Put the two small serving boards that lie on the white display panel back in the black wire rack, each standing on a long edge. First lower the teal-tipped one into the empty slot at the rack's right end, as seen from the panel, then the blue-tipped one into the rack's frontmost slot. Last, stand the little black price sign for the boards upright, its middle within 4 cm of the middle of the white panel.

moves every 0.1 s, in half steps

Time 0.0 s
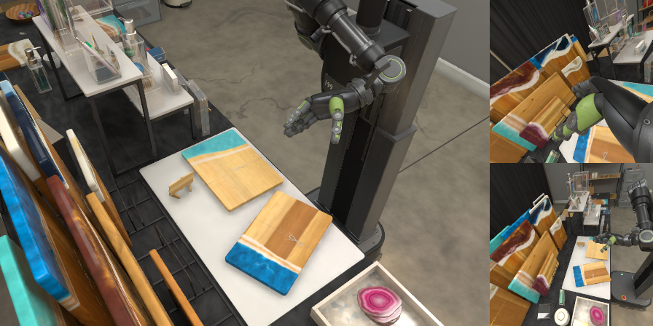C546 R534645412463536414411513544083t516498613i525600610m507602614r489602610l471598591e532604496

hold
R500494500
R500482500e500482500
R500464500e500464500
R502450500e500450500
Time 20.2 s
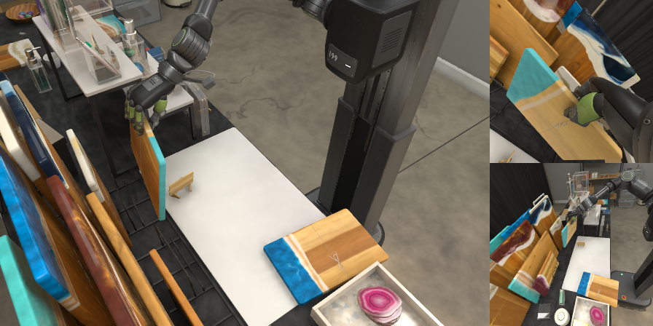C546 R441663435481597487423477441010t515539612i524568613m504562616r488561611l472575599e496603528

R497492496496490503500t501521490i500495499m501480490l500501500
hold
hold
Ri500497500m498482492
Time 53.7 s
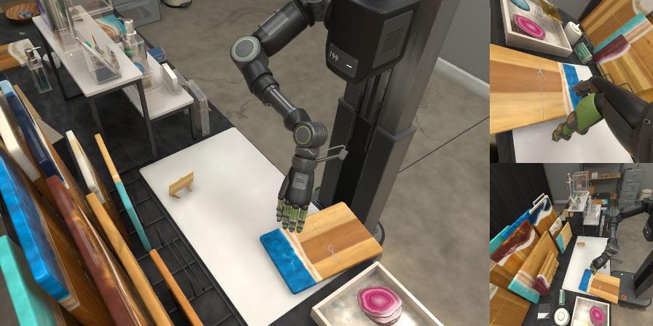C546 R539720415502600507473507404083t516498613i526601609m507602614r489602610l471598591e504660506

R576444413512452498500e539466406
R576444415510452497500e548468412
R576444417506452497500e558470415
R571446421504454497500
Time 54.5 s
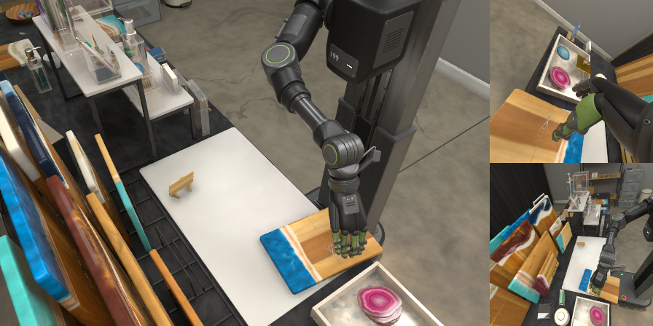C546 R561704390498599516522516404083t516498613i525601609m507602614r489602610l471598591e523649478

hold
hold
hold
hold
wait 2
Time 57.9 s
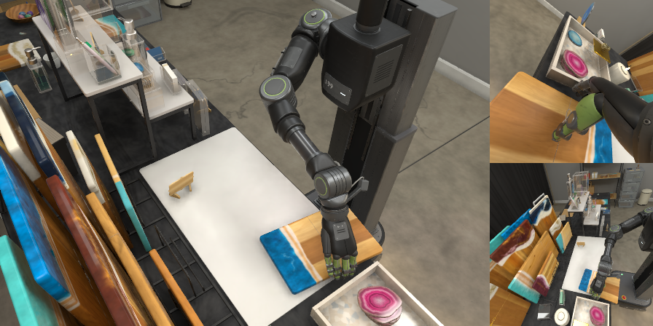C546 R561731391501599516523515404083t516498613i525601609m507602614r489602610l471598591e523674479

R475518523500510498500
R462508531500516500500
R455504536502520502500
R452500540502522502500
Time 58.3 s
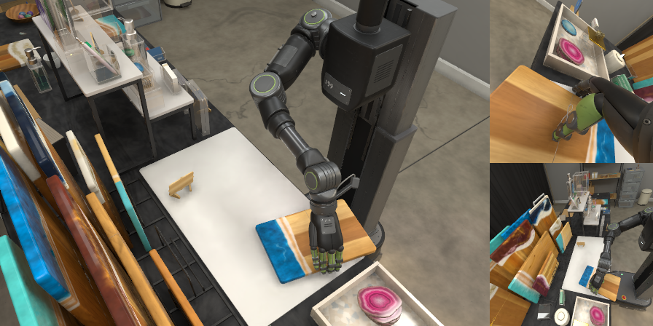C546 R554733397503599515512515402083t516498613i525601609m507602614r489603609l471598591e516675484

R452500540502522502500e463506539
R454500542502522502500r499498501
R458500543502522500500
R460500545502522500500r499498501
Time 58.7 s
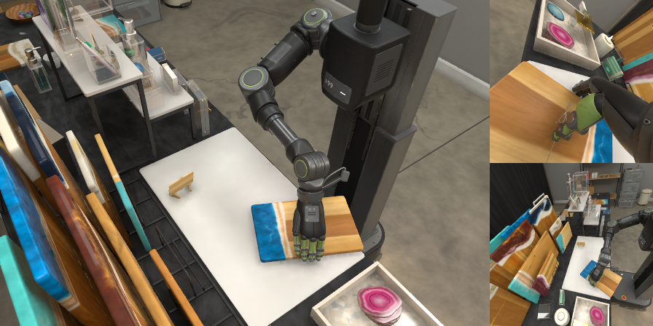C546 R545733405504599515497515401083t516498613i525601609m507602614r488603610l471598591e509675492

R461500547502522502500
R465500550504522503500r500498501
R469500548504520503500e477504539
R479498538502516500500r500498501
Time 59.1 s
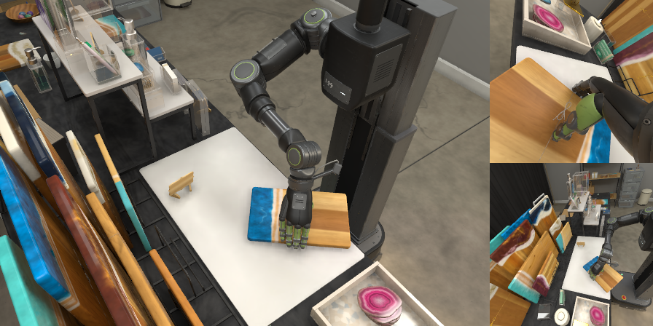C546 R538733414505599516483516403083t516498613i525601609m507602614r489602610l471598591e503675500

R486500526502510500500
hold
R499500504
R502500500500500500500
hold
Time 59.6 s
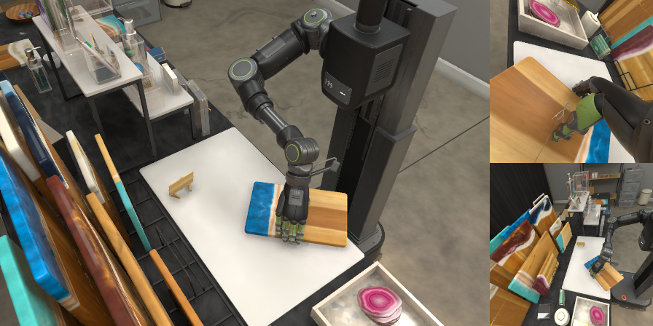C546 R537733416505599516480517403083t516498613i525601609m507602614r488601610l471598591e501676503

hold
R499498508500504500500
R496498518500510500500
R489500535500520500500r500499500
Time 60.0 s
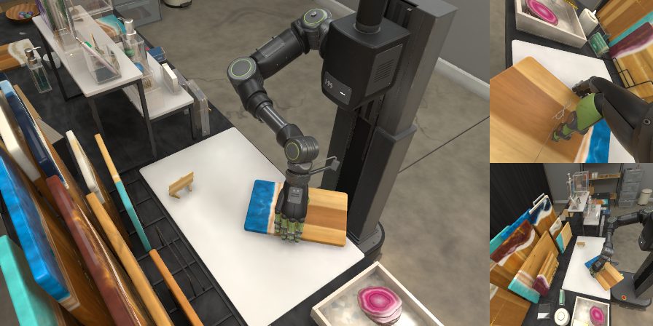C546 R536733418506599515476516404083t516498613i525601609m507602614r488602610l471598591e501676504

R485500551500528500500
R484500560502534500500
R486500561502534500500r500502499e488510543
R490498545500526500500e494510533
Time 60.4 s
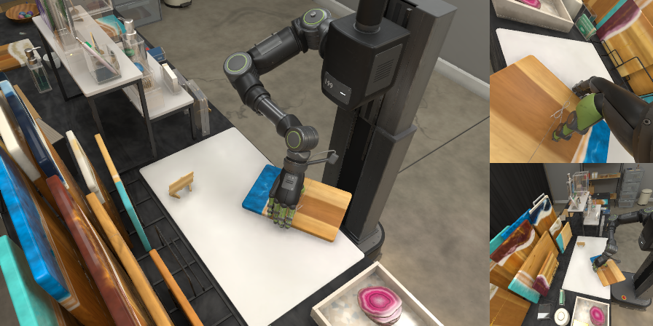C546 R534733428509599514458517411083t516498613i525601609m507602614r489599611l471598591e498676512

R492494527500516500500r500504499
R495490507502508500500
R496490497502504500500r500504498
R499490494r500501500
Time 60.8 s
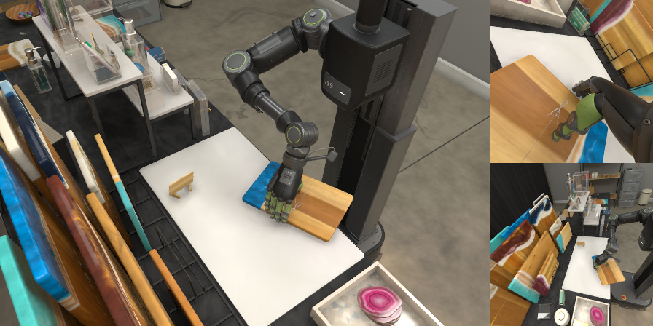C546 R532731431510599514451517414083t516498613i525601609m507602614r489602610l471598591e497677514

hold
R500498498
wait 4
R502494500
R502482500e500484500
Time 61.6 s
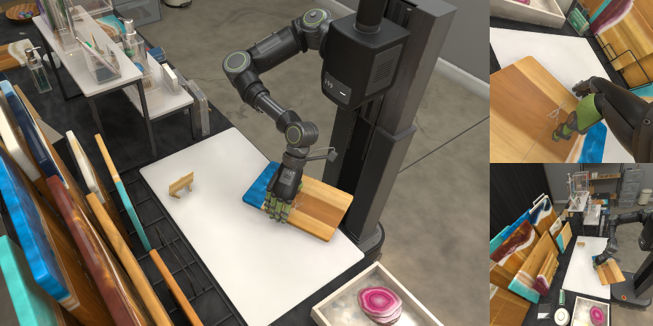C546 R532731431510599514451517414083t516498613i525601609m507602614r489602610l471598591e497676514

R500464500e500468500
R500448500e500454500
R502444500e500450500
R502444498e500448500
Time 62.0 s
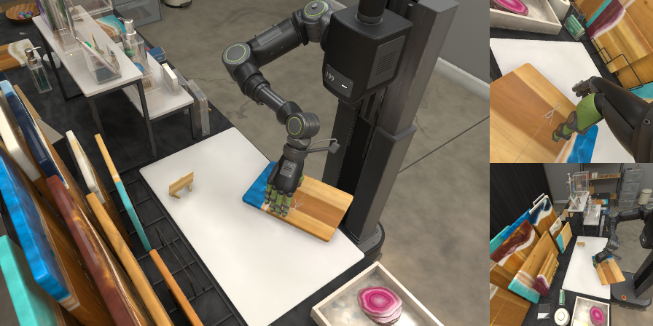C546 R532722431510599514451517414083t516498613i525601609m507602614r489602610l471598591e497669514

R502450498e500450500
R502452500e500450500
R502452500e500452500
R500456500e500454500
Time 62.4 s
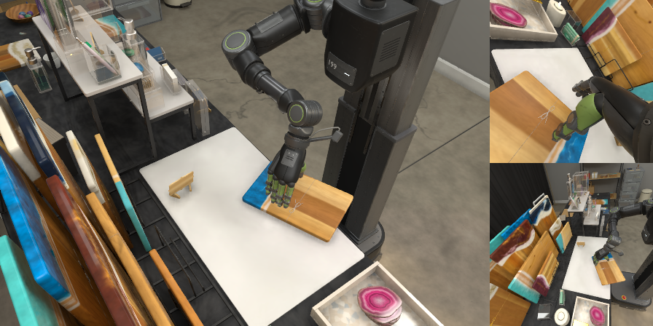C546 R532713431510599514451517414083t516498613i525601609m507602614r489602610l471598591e497659514

R500470500e502464500
hold
R502498500
hold
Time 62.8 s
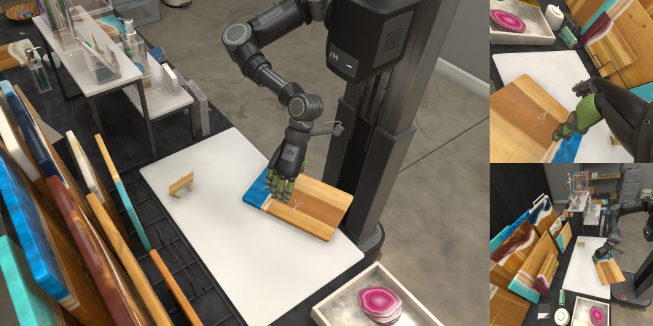C546 R532709431510599514451517414083t516498613i525601609m507602614r489602610l471598591e497654514

hold
hold
R502498502494510497500t500502500i500498501m500498500r500495501l500499501
R503498506487522494500t500508500i500493502m500493500r500488502l501495503
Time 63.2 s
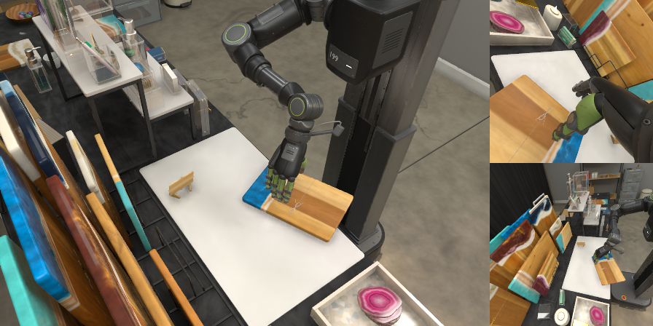C546 R532709431512599511448516416083t516499614i525600610m507601614r489599611l471597591e497655514

R506498513477540491500t500512500i500489503m500488500r500485501l501492504
R508498519467556488500t500511500m500489500r500487500l501492504e511534542
R511500526460566481500t500510500i500494502m500489500r500496500l500491504e517546553
R514502528455570476500t500510500i500493502m500495500r500496500l500495502e523550557
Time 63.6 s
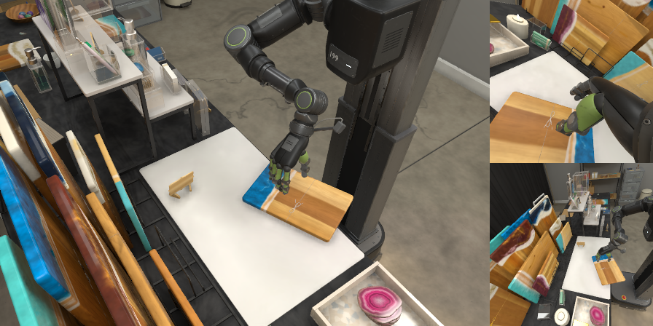C546 R534708434521596483421506438060t516512614i525590613m507587615r489586611l472587596e499660522

R516504530453570472500t500502500i500492502m500495500l500496501e529550558
R518508535452570469500t500502500i500496501m500496500l500497501e537548559
R519512537450568465500t500502500i500497501e540546562
R523514537450564463500t501508499i500498500e544542560
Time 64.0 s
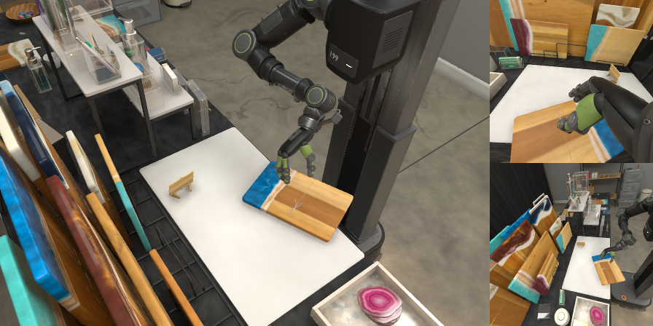C546 R537709440523579443403511477050t516516614i525583614m507583615r489583611l472583597e505669534

R523516539451564457500t500501500e547538559
R523518539451562455500t500501500e549532555
R525522540452560451500t500499500e550528551
R527524540454558448500e548524549
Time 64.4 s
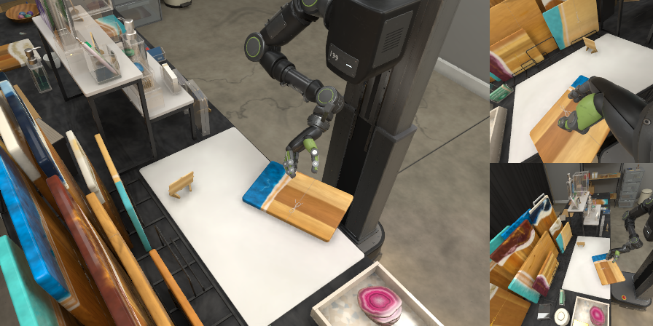C546 R541712447514550415408539508046t516519613i524579614m507583615r489583611l472583597e514676545

R527524540457556446500e547520543
R529524540457556444500e547516541
R529524540459556442500
R531526540461556440500
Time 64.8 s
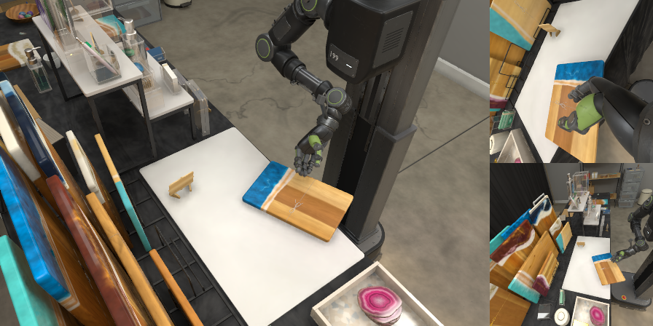C546 R546716455493522403437574522046t516518613i524579614m507583615r489583611l472583597e523679553

R531528540464556437500
R531526538466554437500
R531528538470554438500e541502528
R529530538474552440500
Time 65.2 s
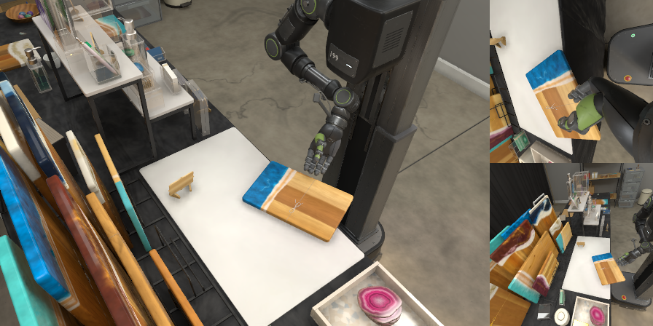C546 R550721462467511406475595519046t516518613i524579614m507583615r489583611l472583597e531680558

R524538531484544450500
R517544522497534459500
R509554509510520469500
R504554503517508476500
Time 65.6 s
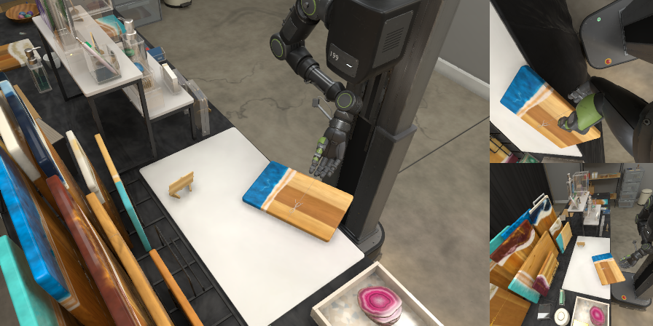C546 R554731467449521416510598518046t516518613i524579614m507583615r489583611l472583597e535681560

R500546498518502486500
R500532498515500490500
hold
hold
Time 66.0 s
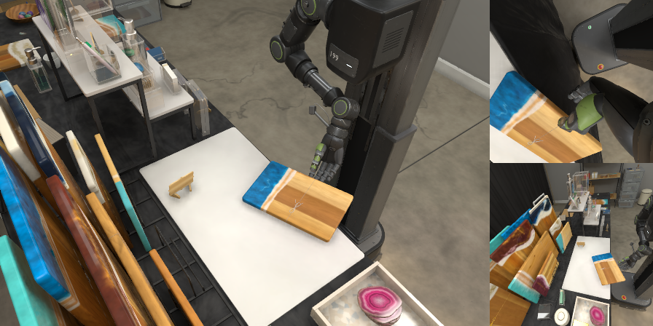C546 R554737467451531419516595526046t516518613i524579614m507583615r489583611l472583597e535682557

R500500498
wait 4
R501500496
hold
hold
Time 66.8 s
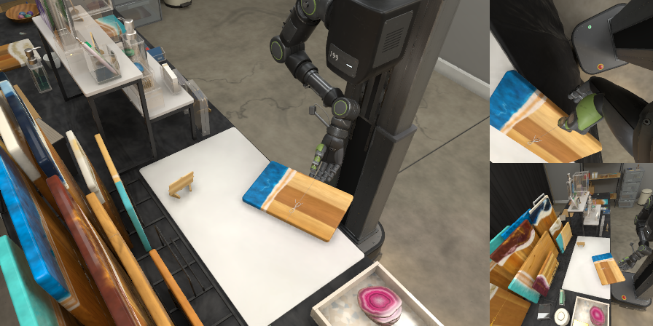C546 R554737467451531419516595526046t516518613i524579614m507583615r489583611l472583597e535682557

hold
R495500493t500503500i501496500m500497500r500497500l500498501e506502501
R492500485t500505500i501494500m500495500r500495500l500496501
R485500474i500494500m500495500r500495500l500496501
R480500465t500505500i500494500m500494500r500495500l500497501
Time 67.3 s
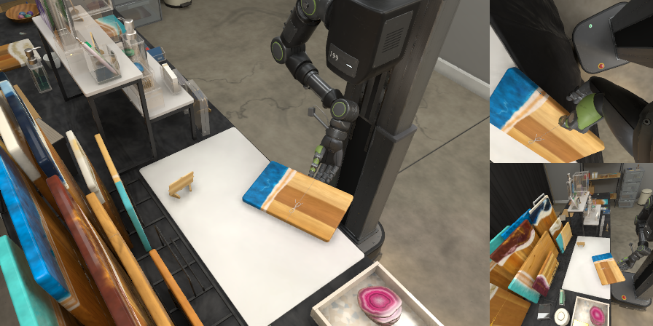C546 R553737464451531419516595526037t516522613i525572614m507578615r489579611l472580598e536683556

R477500461t500504500i500494500m500494500r500495500l500496501
R479500461t500504500m500494500r500495500l500495501
R482500469t500504500i500495500m500494500r500495500l500495501
R487498476t500505500i500499500m500494500r500495500l500495501
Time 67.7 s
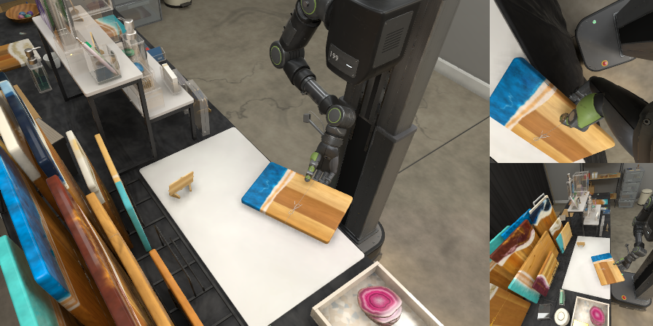C546 R548737457451531419516595526026t517527613i525566613m507571615r489573611l472574599e534685551

R494498487t500505500m500494500r500495500l500495500
Rt500505500i500501500m500494500r500495500l500495500
Rt500505500m500494500r500495500
Rt500505500m500494500r500495500l500500501
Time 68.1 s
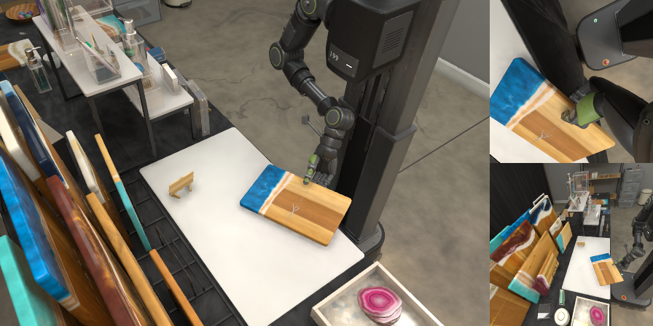C546 R548737456451531419516595526017t517532614i525567613m507564615r489567611l472568599e534685550

Rt500505500m500493499r500494500
Rt500506498i500496500m500497499r500493500l500496500
Rt502518493i499490498m499495497r500497499l500491500
Rt504529486i498486496m499492496r500494498
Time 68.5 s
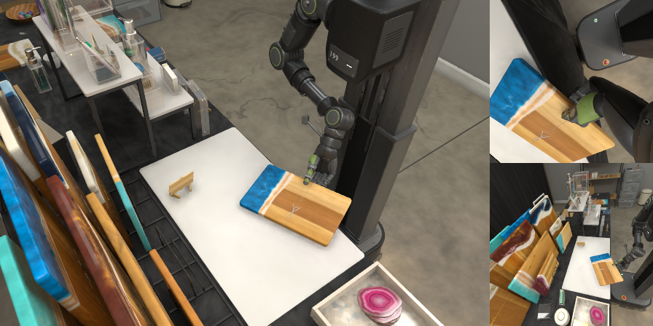C546 R548737456451531419516595526013t516534614i525565613m507562615r489563612l472565600e534685550

Rt504531485i498486496m499491496r500493498l500498500
Rt505531485i499486496m500490496r500495498l501497500
Rr500494498
Rl500498500
Rm499491496r500496499l500499500
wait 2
R498492498506502497500
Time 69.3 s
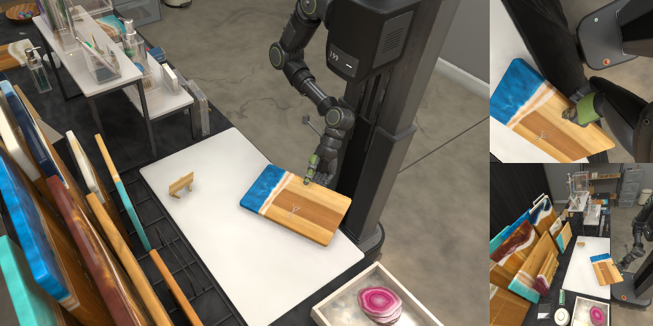C546 R548737456450530418516595526011t516535613i525562613m507561614r489562612l472564600e534685550

R497482496513502494500
R493466491522500487500
R486456484529500482500
R479448477533500478500e497512449
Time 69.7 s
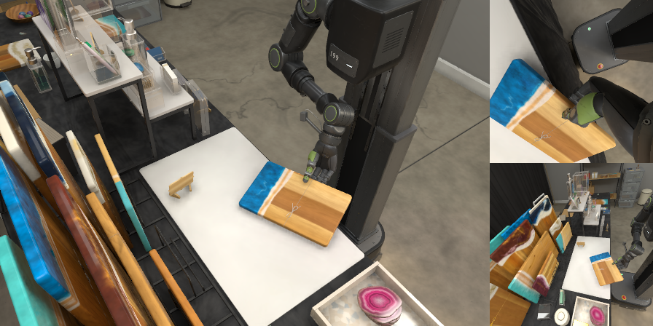C546 R546732455453543423522590537011t516534613i525562613m507561614r489562612l472564600e533686547

R472446470537500477500e501514434
R468446466537500477500
R465446459537500477500
R465444457537502477500
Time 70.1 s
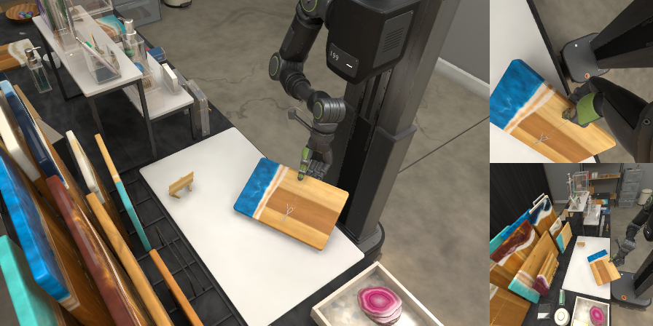C546 R542723451459563434532578554011t516534613i525562613m507561614r489562612l472564600e533688533

R464440453537500477500t506532484i498487496r500494498e485488387
R466438449535500478500e448462386
R467438445531500480500e412430387
R463440445529502482500e407410397
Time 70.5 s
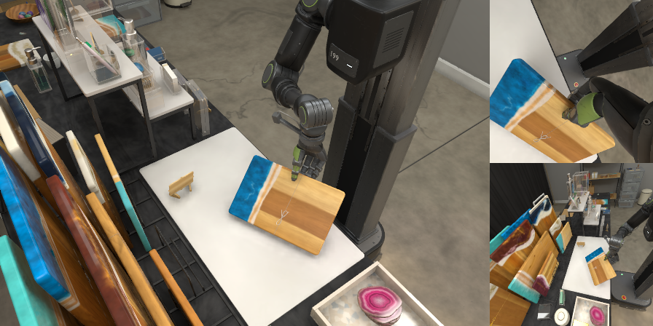C546 R535711441471582451542557571011t516534613i524562613m507561614r489562612l472564600e524682512

R463442445528502484500e427404408
R466440453526498485500e448406422
R472436466522492487500e458406438
R474436486520480488500t507532484i499490497r499496499l500498500e459408458
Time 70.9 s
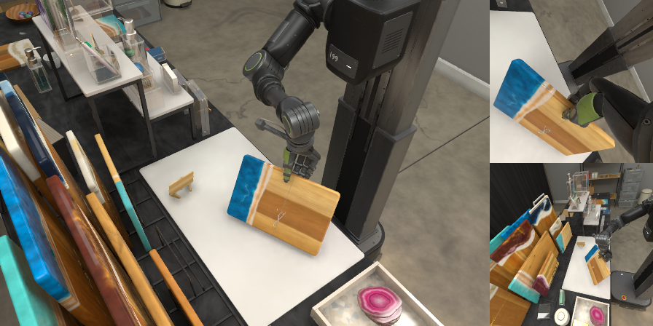C546 R529700432480592466546539580009t516535613i524560612m507560614r489561611l472563599e512664497

R473440503519468490500e459404472
R468446512521456493500e462400479
R466450516521448493500e472404482
R464456513521442495500l500498500e482404485
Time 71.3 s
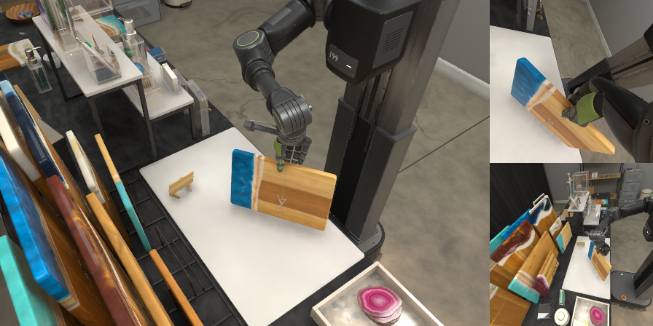C546 R523690434493597476524525594009t518536613i524562612m507561614r488560611l472561599e506645492

R464458511519440496500e492412485
R463462507518440500500e502420482
R463466503516440502500
R464470497516440504500t503530485i500488496l500498500e514428484
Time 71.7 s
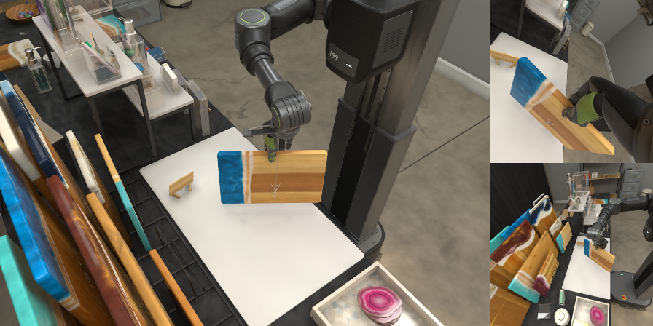C546 R517684435501599487490514599009t518536613i524562613m507561614r488560611l472560599e505630489

R464472495514440504500e516426488
R465474491513438506500e521422491
R467478490511440508500e525428491
R466482483511438510500e532430490
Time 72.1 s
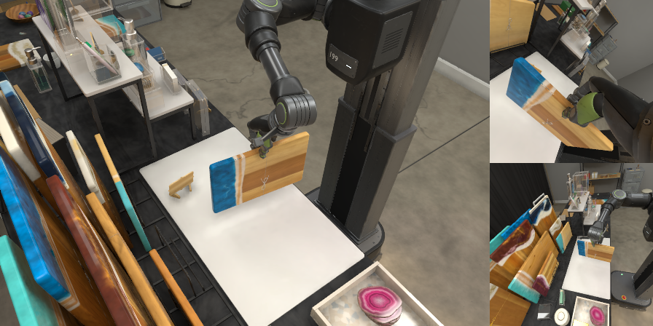C546 R510680434502600497451504587009t517536613i525561612m507561614r488560611l472558599e509616487

R466482481511438510500e533434494
R466486479509438509500e522452499
R469490478507440509500e511468506
R467492473505440511500
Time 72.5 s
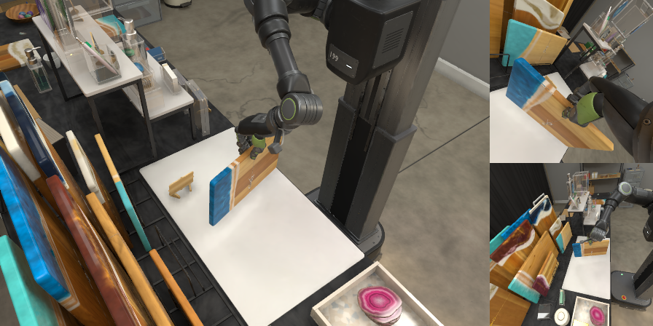C546 R502678430495600503417494555009t517536613i525561612m507561614r488560611l472558599e514607486

R467492471504440513500
R468492468504438513500
R470494466502438512500
R470494464500438512500
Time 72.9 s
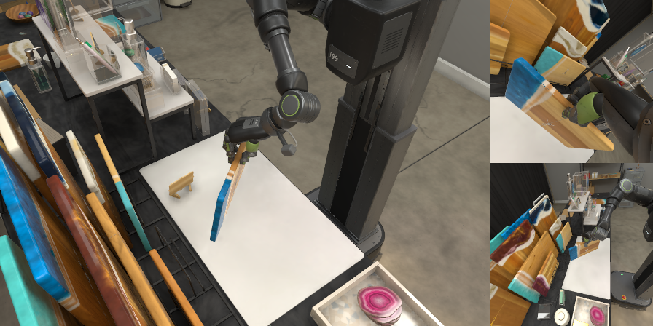C546 R495678424486599503403486517009t517536613i525561612m507561614r488560611l472558599e513603489

R469496462498438512500
R469494460498440512500
R467496457496438512500
R468494455494438511500
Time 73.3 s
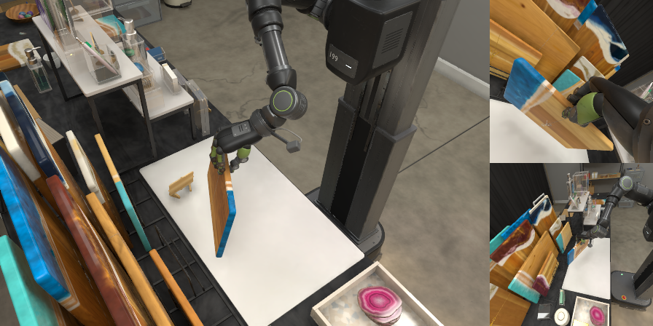C546 R488678415479598495405478477009t517536613i525561612m507561614r488560611l472558599e510602493

R468494455494438511500
R467494457495440509500
R469494460493444509500
R476494467493458505500
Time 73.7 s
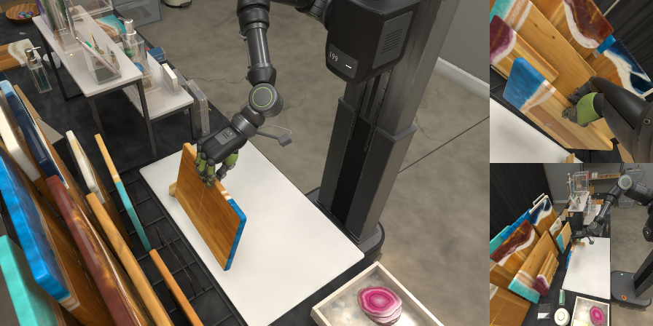C546 R481678407477596484423472443009t517536613i525561612m507561614r488561611l472558599e506602498

R483494476494470503500
R494492487496484501500
R499494496
Rt503530485i498490497r501496499l500499500
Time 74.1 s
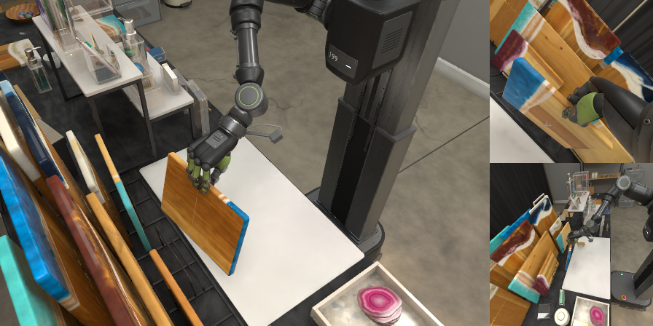C546 R479678403478595479432470433009t517536613i525561612m507561614r488561611l472558599e504603499

hold
R504494501498500502500
hold
Rt504530485r500495498l501499500
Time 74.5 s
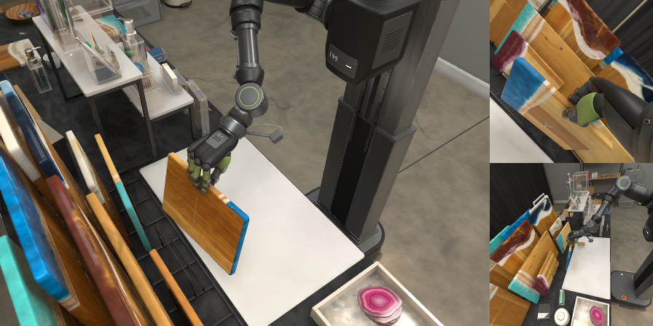C546 R479678403478595478433469433009t516536613i524561612m507561614r489561611l472558599e504603500

hold
hold
hold
R504494503
hold
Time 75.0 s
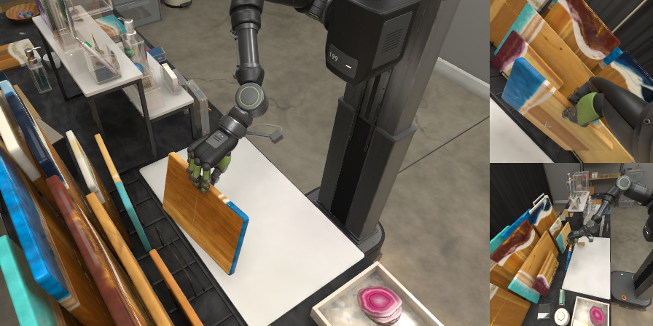C546 R479678403478595478432469433009t516536613i524561612m507561614r489560611l473558599e504603500

R504492503
hold
hold
hold
R500498498500502502500
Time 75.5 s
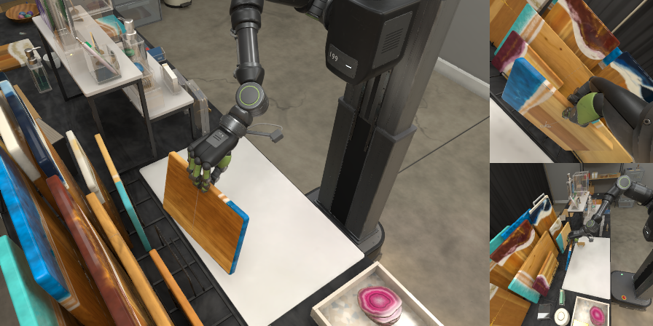C546 R479677403478595478432469433009t516536613i524561612m507561614r489560611l473558599e504603500

R495498493502506502500
R487502488502510500500
R482504482502514500500
R479508479502514502500
